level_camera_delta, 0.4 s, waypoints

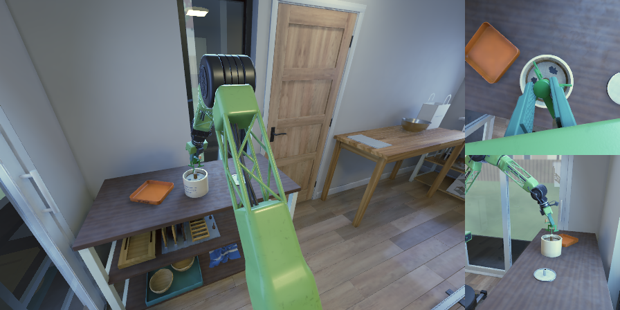R -231 489 935, -29 91 31, 72 0 69, 25. Camera 1578, 0 44 90, 100 0 0

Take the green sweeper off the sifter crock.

R570487488500500500475
